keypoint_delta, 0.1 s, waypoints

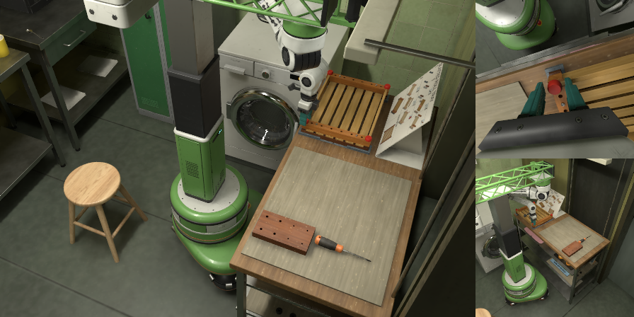R 284 1371 1498, 0 100 0, 51 0 86, 40. Base. Camera 2311, -1 73 68, 100 1 0

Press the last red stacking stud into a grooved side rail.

R500499500500500501500499501 B500500500
